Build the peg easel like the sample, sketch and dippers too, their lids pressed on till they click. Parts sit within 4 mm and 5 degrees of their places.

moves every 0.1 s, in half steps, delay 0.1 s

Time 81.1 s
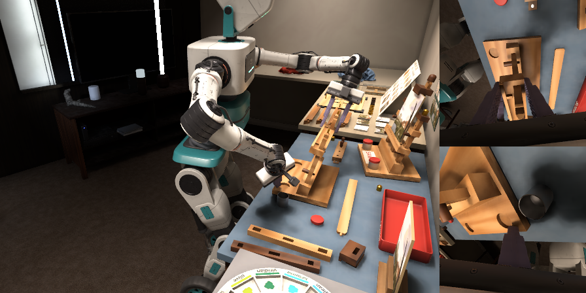C525 R556666508519576562417546469000e493572431 L608628543463590476587524456046e601579626

L493550504
L490550503
L491548505
L493540504
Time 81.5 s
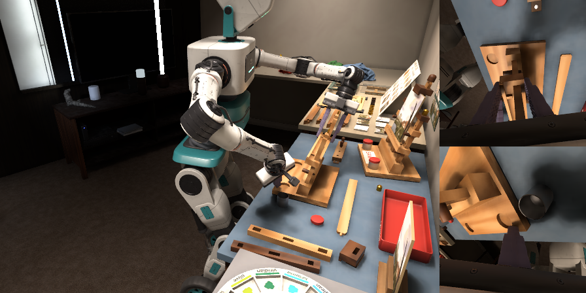C525 R556666508519576562417546469000e493572431 L606639544463590476587524456046e600584628

L494530502
L498516501
hold
L502502499
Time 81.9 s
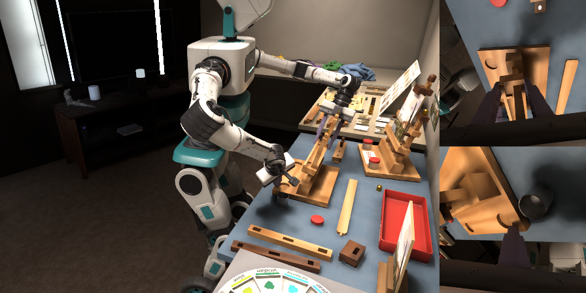C525 R556666508519576562417546469000e493572431 L605644544463590476587524456046e600586629

hold
L502502499500500500515
hold
hold
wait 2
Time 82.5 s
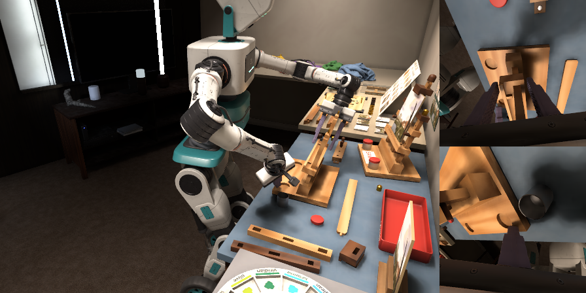C525 R556666508519576562417546469000e493572431 L605644545464590476587523456061e600586629

hold
L502500501
L511486511
L523472525
L530466533
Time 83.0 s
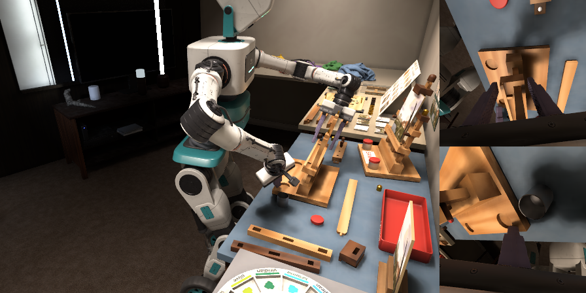C525 R556666508519576562417546469000e493572431 L607642546464590476587523456061e600585631

L533468539498498501474
L542482549491492498500
L553500560487486497500
L557518567481484497500
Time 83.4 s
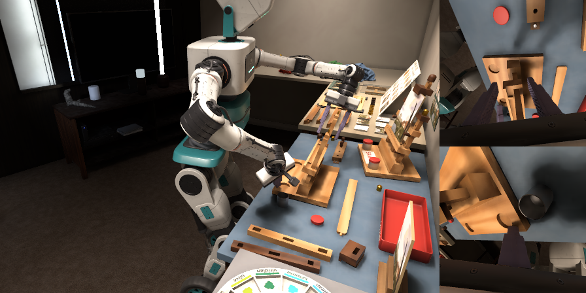C525 R556666508519576562417546469000e493572431 L615636557466589470589520459049e598583642

L560526569478482495500
L562530570478480494500
L563530572476480494500
L561530573476480496500
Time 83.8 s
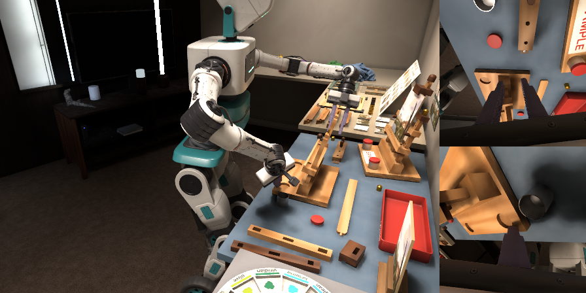C525 R556666508519576562417546469000e493572431 L628642572475584451594511469035e591588659

L563528572478480495500
L562528570478480494500
L557530566478482495500
L541536545485486498500
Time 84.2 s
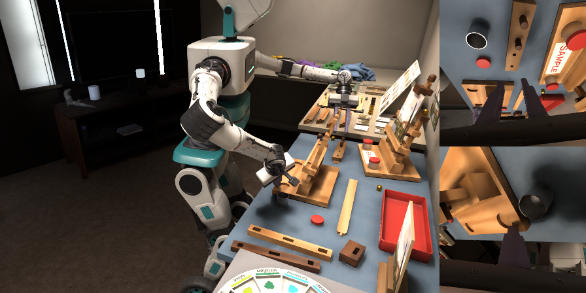C525 R556666508519576562417546469000e493572431 L643648590487572432599502484035e584592667

L523540523493492498500
L508528508
hold
hold
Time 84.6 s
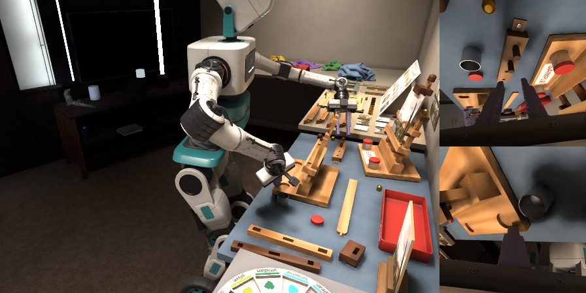C525 R556666508519576562417546469000e493572431 L646654594491570429599500487035e583595667

L501518498
L502534499
L500536500502500499500
L500532500
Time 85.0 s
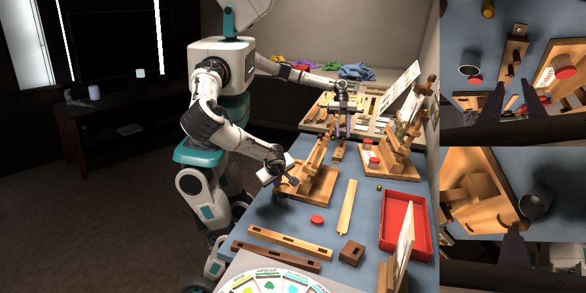C525 R556666508519576562417546469000e493572431 L646658594491570430599500487035e583596665

L500530500
L502526499
L501514498
hold
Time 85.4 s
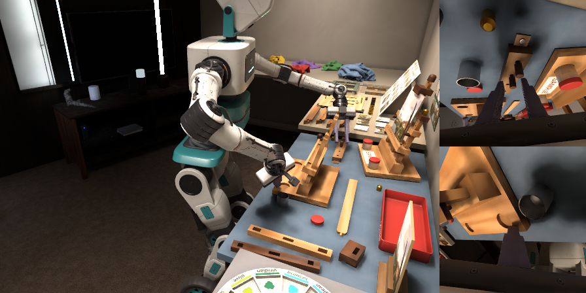C525 R556666508519576562417546469000e493572431 L646664594491571430599500487035e583598664

L502502499
L502502499500498500464
hold
hold
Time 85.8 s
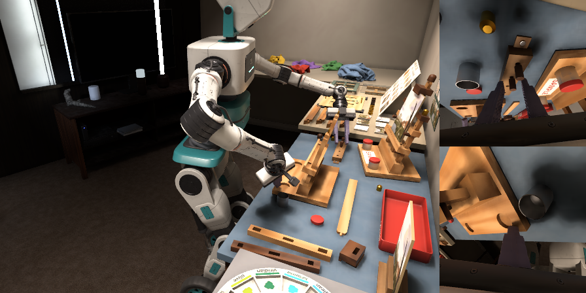C525 R556666508519576562417546469000e493572431 L646664594492571430599500488035e583598664

hold
hold
hold
hold
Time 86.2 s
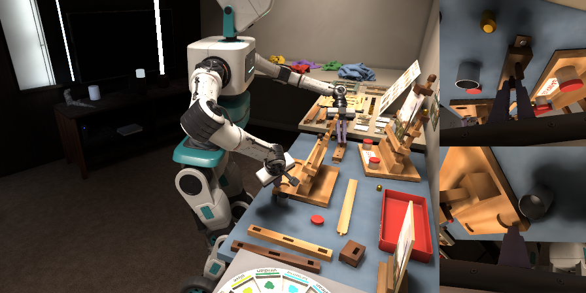C525 R556666508519576562417546469000e493572431 L646664594492571430599500488012e583598664

Le507486502
Le509478504
Le509478504
Le509480504
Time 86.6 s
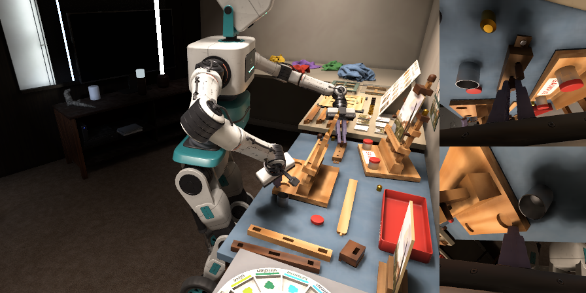C525 R556666508519576562417546469000e493572431 L646664593491571430599500488012e584595665

L502496501
L502474499e501476512
L497452497
L483438490494502500500
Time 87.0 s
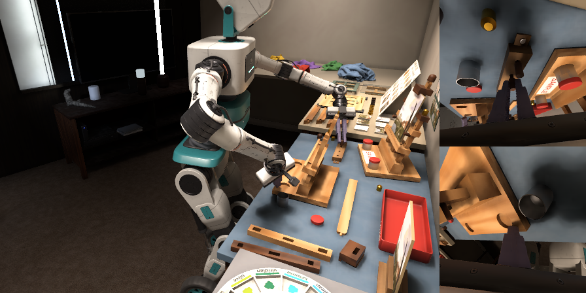C525 R556666508519576562417546469000e493572431 L646660594492571430599500488012e585589668

L463438479487504497500
L439452465478506495500
L415468452470506496500
L405476447465506495500
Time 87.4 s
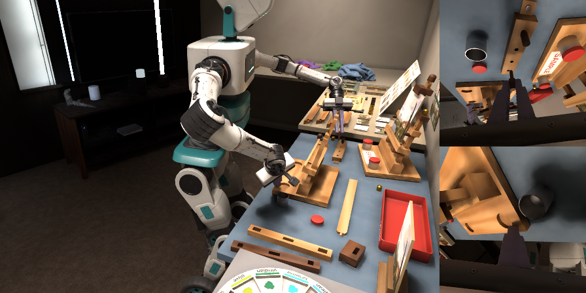C525 R556666508519576562417546469000e493572431 L635648588492562422599495485012e576588678

L403478447465506493500
L405478447467508492500
L405478445469508492500
L406478442470506489500
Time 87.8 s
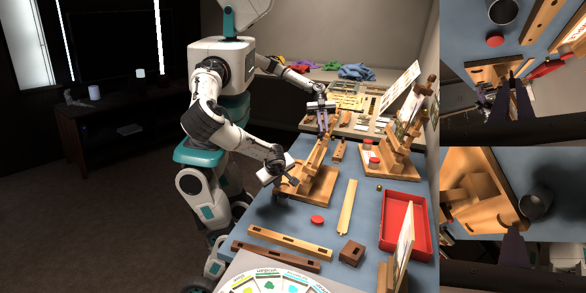C525 R556666508519576562417546469000e493572431 L613643576491541409597485483012e566591685

L410478441472506487500e472518510
L416478433474506482500e480524501
L423478427479504475500e482534494
L432478425484500469500e487538489
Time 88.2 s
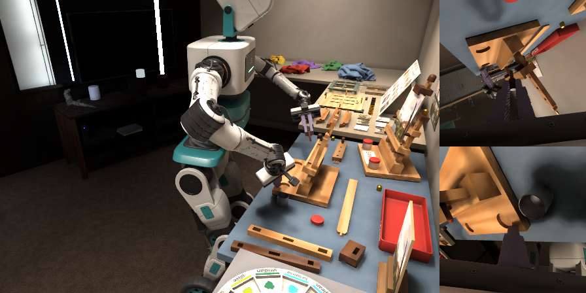C525 R556666508519576562417546469000e493572431 L594638562491523403594469484012e561597686

L443480424489498466500
L455484425495498464500
L468486428499496465500
L479486431503494464500
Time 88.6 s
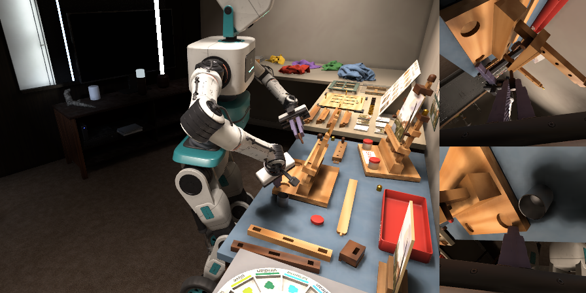C525 R556666508519576562417546469000e493572431 L581633543499518402581442489012e563604680

L484486432503492464500
L486486433503492464500e593466436
L487488437505492464500
L488492439507492465500
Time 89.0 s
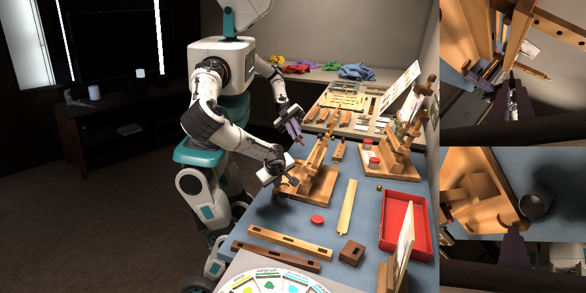C525 R556666508519576562417546469000e493572431 L577629530509518402564424492012e581598666

L487492437507492465500
L487490435507492463500
L485488436505492464500
L487486435505492465500e534494387
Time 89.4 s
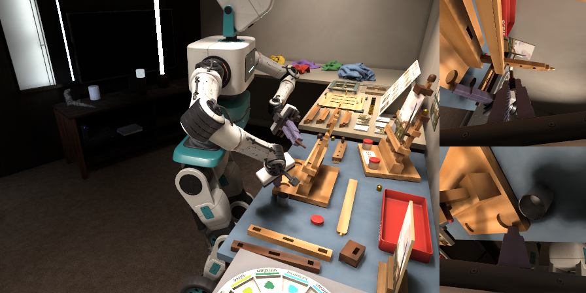C525 R556666508519576562417546469000e493572431 L574627516520518404540409491012e592598645

L492488438504492468500e534474379
L511496447504494476500e525466406
L527502460503496487500e511480447
L523504477e503492481
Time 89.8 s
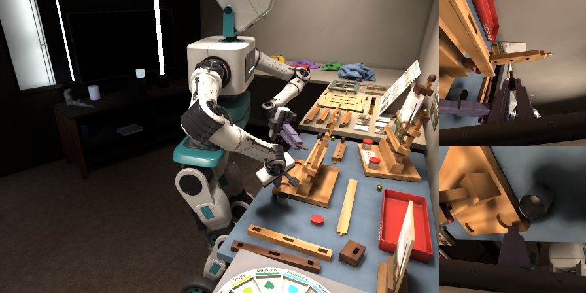C525 R556666508519576562417546469000e493572431 L574625504528515405520403490012e597593625

L510502491499500498500e501498496
hold
hold
L510504497501498502500
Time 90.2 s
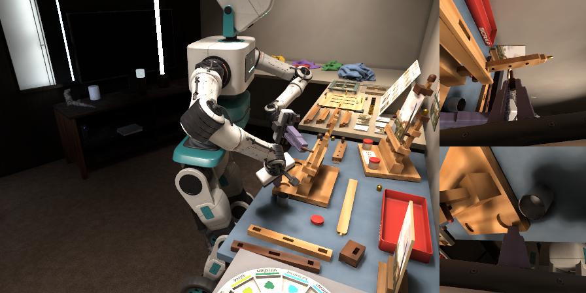C525 R556666508519576562417546469000e493572431 L576625502529515405519402490012e597593624

L517506493501498504500
L518506491
L518506491
L519506493502498499500
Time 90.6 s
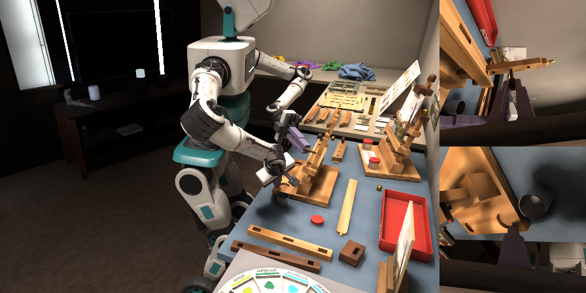C525 R556666508519576562417546469000e493572431 L579626501530516406520403490012e598592624

L521506492502496499500
L527508491
L528508490500496500500
L530508490
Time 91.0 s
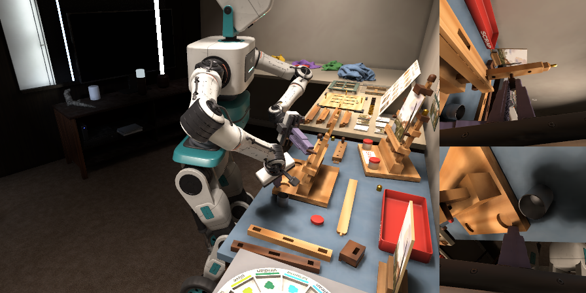C525 R556666508519576562417546469000e493572431 L581627499530516406520403490012e598592624

L528508490502494499500
L523506492
hold
hold
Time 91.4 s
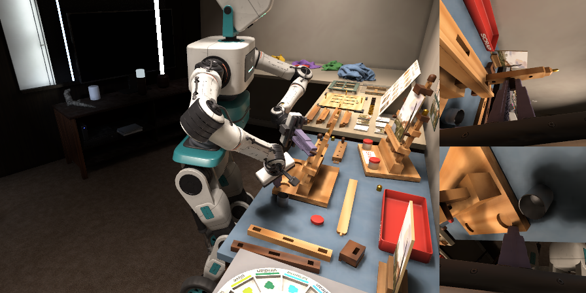C525 R556666508519576561417546469000e493572431 L583627498530516406520403490012e598592623

L512504499
L507502502500496500516
L505502503
hold
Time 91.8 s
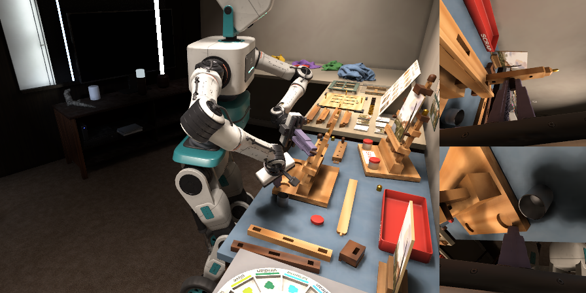C525 R556666508519576562417546469000e493572431 L583627499531516406521403490012e598592623

hold
hold
hold
L496500501
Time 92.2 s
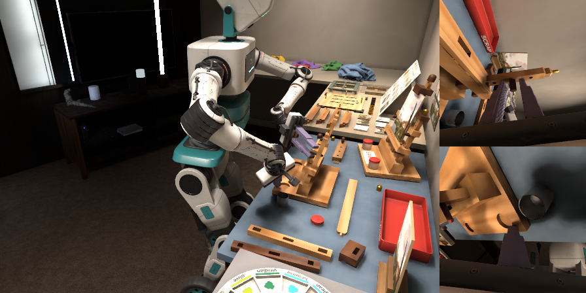C525 R556666508519576562417546469000e493572431 L584627499532516407520403490028e598592623

L484496517
L472492536501500502508
L472492551499496504500
L481494559498492509500
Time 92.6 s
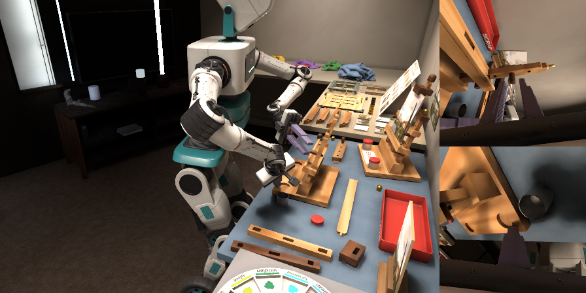C525 R556666508519576562417546469000e493572431 L578626508534517407523403491030e597593628

L505504567496486516500
L530514573494480524500
L539518577493478529500
L541518576491476529500
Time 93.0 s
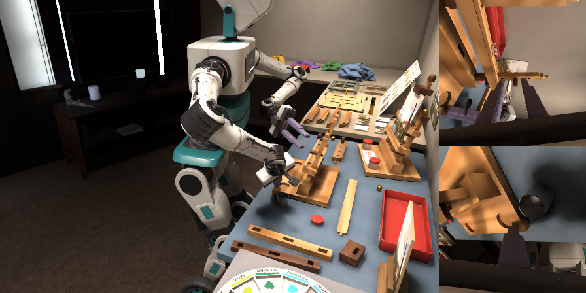C525 R556666508519576562417546469000e493572431 L582628522542520411539408498036e594596643

L541516576491476529500
L541516576493476529500
L541518576493476529500
L543520575493476529500e472482565
